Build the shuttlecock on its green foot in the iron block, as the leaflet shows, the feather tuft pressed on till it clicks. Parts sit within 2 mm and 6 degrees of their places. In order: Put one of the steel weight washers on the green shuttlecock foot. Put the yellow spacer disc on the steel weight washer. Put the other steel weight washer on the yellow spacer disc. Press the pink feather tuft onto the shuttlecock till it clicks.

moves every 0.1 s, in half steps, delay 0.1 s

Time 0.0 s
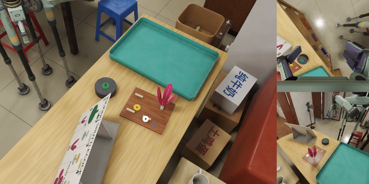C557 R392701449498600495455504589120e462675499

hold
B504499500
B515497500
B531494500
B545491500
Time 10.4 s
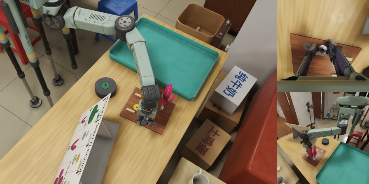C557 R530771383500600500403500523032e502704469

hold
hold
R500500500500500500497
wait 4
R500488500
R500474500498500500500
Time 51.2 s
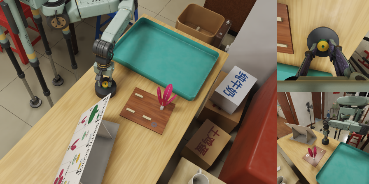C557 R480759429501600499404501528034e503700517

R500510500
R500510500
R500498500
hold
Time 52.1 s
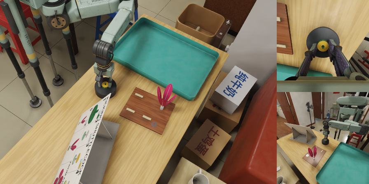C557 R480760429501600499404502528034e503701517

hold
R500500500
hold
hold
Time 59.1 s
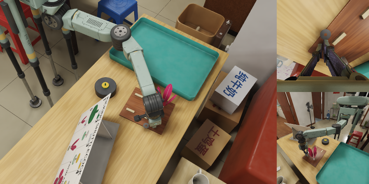C557 R541771379515598511476493597003e498707457

R488504497
R488504497
R488504497
R488504497
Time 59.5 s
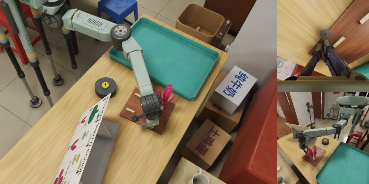C557 R538771379515598511476493597003e498707457

R488504499
R486504496
R486504496
hold
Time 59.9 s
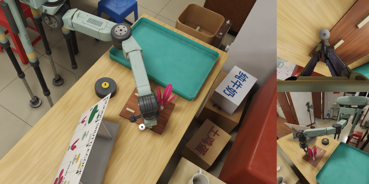C557 R536771378515598511476493597003e498707458

hold
hold
R500492500
R500482500500496500500
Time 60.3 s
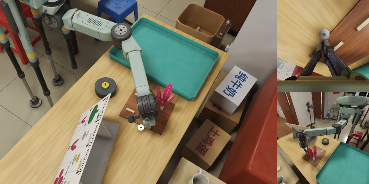C557 R534771378515598511476493597003e498707458

R498478498496480500500
R496480498492462501512
R490486497488446503500
R484490496486436502524
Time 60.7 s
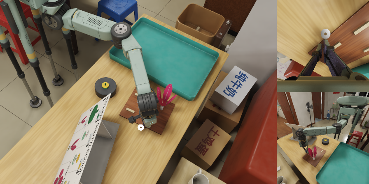C557 R534767378512599509458497591006e498705458

R481494494488432503500
R481496494487432505523
R483498494489432507500
R483498494489432507500
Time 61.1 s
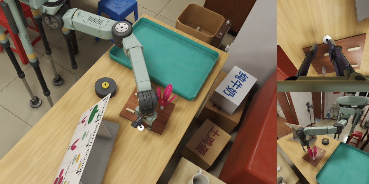C557 R530765377506600504421502561038e499705460

R481500494491440507500
R482502496495452506500
R486506496498466504500
R490510497498478504500
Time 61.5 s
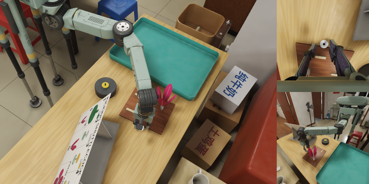C557 R526765375501600501403501525040e500706462

R494508499
hold
hold
hold
hold
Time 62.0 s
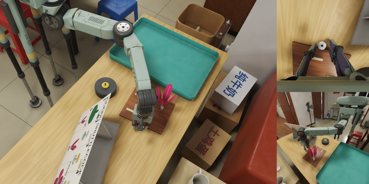C557 R525767375500600500402500519040e500707462

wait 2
R500506498500504500500
R500514496500510500500
R500520496500514500500
R500520498500514500500
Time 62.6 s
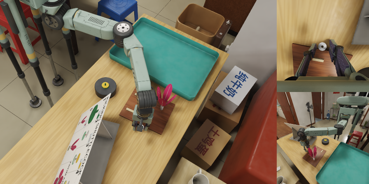C557 R525768375500600500403500523040e500707462

R500518498
R500516500
R500512500
R500508500
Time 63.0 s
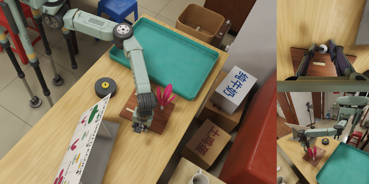C557 R525772375500600500404500528040e500709461

hold
hold
R500500500500500500486
hold
hold
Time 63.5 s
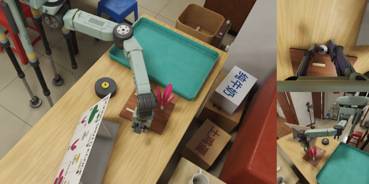C557 R525773375500600500404500528039e500710461

hold
hold
hold
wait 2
R500488500
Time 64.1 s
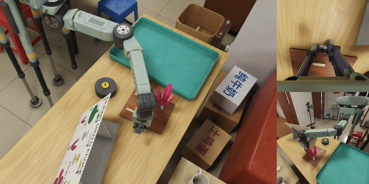C557 R525773375500600500404500528028e500710461

R498472500
R496452504498496500500e503486512
R488442515496490500500e509478529
R469446539492482499500e521474565
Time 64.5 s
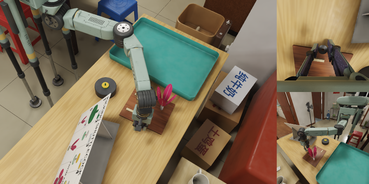C557 R525766375500600499403500526028e500708462

R451458561490478499500e526474593
R442472570490476499500e523486603
R440478572490474501500
R440482570490472501500
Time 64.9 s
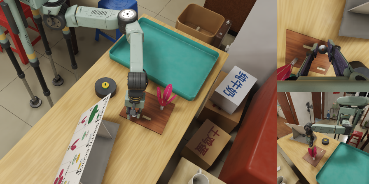C557 R515758387502600492401503510028e505703479

R442486568490470503500
R442486566488470503500
R442488568487472505500
R442488570487472505500
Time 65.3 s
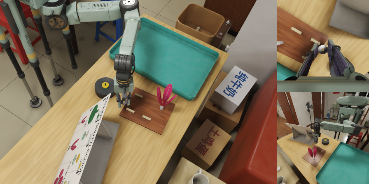C557 R503754401505599484401503489028e506701499

R442490570489472505500
R438490571489474505500
R437492573489476505500
R442496566489480505500e477512576
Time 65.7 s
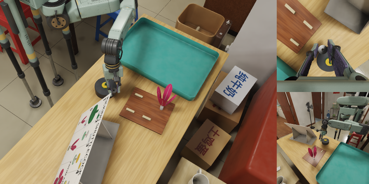C557 R490752416506597476405499470028e503700517

R452502555493486505500e481516562
R465510540498492504500
R479514526500494504500
R491510511
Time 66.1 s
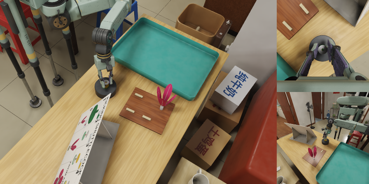C557 R481753427507596472408496461028e499702531

R498504504
hold
hold
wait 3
R500502500498500500500
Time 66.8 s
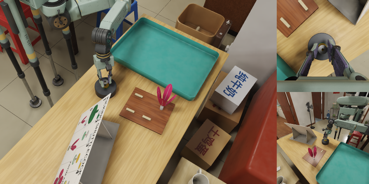C557 R480754428506596472408494461028e499703532

R500506500498500498500
R500508500498500498500
R500510498498500498500
R500510500
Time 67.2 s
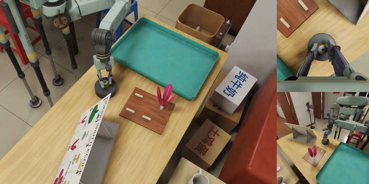C557 R480755428507595471408495461028e498704533

R500508500
R500506500
R500508500
R500508500
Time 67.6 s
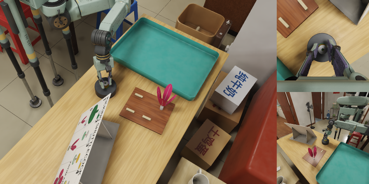C557 R480757428508595471408495461028e498705533

R500508500
R500506500
R500506500
R502506500
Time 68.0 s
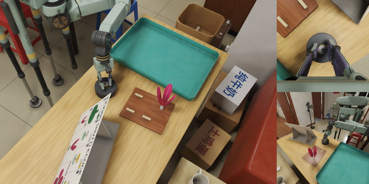C557 R480758428507595471408495461028e498705533

hold
hold
hold
R500500500498500500511
hold
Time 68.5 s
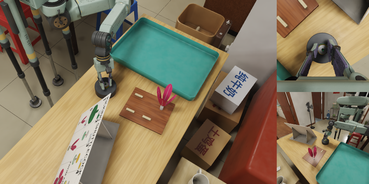C557 R481759428508595471408495461028e498706533

R500500500500500500500
hold
hold
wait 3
R500482500
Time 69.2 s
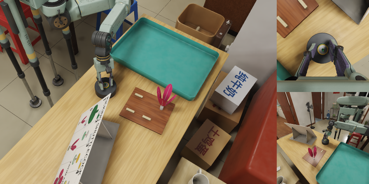C557 R481759428508595470408495461039e498706533

R502464500
R516454498494498495500
R533460494491496491496
R557480490486492484500
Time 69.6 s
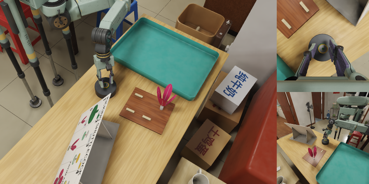C557 R482753427509595469408496460039e498703534

R576500486482490480500
R582512487478490479500
R580512487478490479500
R574512488476490479500
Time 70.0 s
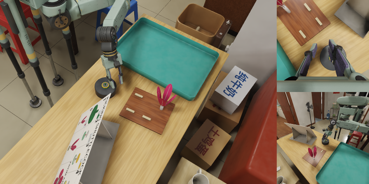C557 R496751425522588459411502455035e495706539

R572514488476490477500
R568514490474490477500
R568514488474490477500
R568514488474490479500
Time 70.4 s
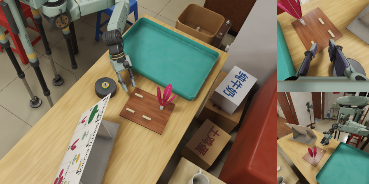C557 R511754422538576448415506448035e493715544

R568516486474490479500
R568518486474492479500
R570520482472492479500
R575522478474492481500
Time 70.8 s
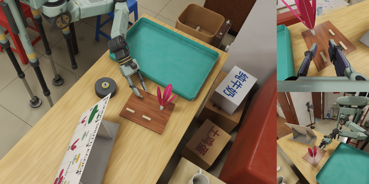C557 R525757419552559438420508441035e489730547

R571526476476494483500
R563528475480494484500e482578478
R553528476483496486500
R535524478489498491500
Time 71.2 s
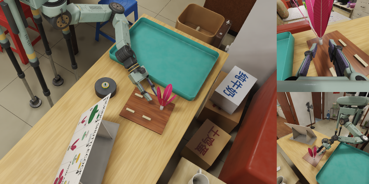C557 R540762415561542432424508436035e485747544

R522520480492498495500
R512512487
hold
hold
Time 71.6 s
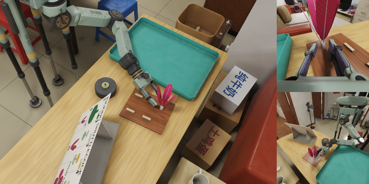C557 R546766411563535431425507434035e484755540

hold
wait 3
R505504494500504500500
R511508489500508500500e504498496
R516510486500512500500e506494497
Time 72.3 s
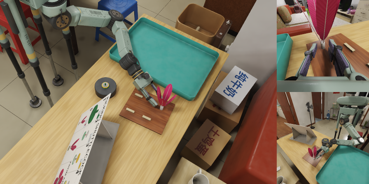C557 R546766410563535430424507435035e484754540

R516508484500516500500e510486497
R514504485500514500500
R512504487500510500500
R507502491500506500500
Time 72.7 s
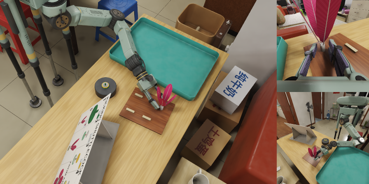C557 R549768407556535425418507443035e486752539

R507502495500504500500
R502500496
hold
hold
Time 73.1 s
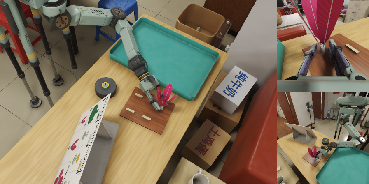C557 R551768406553535423417507445035e488749538

R500500500500500500464
hold
hold
hold
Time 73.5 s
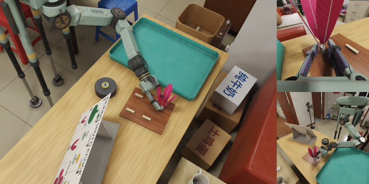C557 R550768406553535423416507445026e488749538

hold
hold
hold
hold
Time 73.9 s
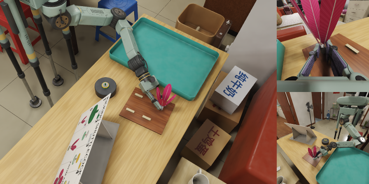C557 R550768406553535423416507445016e488749538

hold
hold
Re494512499
Re487530494
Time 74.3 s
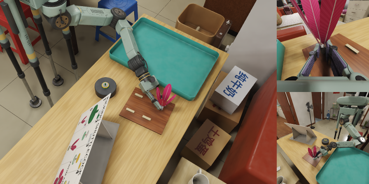C557 R550768406553535423416507445016e488749538

Re479548490
Re477552487
Re476552485
R498488500
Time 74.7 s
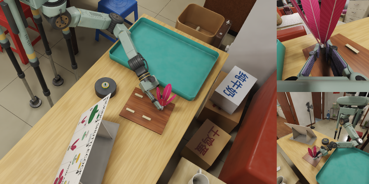C557 R551767406554535423417508445016e484757536

R498484498
R504510498500500500500e502498500
Re500498502
hold
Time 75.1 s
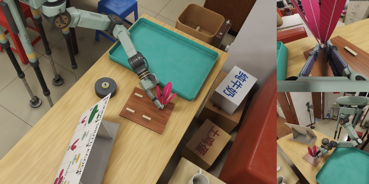C557 R551765406554534423417509445016e484759535

hold
hold
R502504500500500500500e504492502
Re506486505
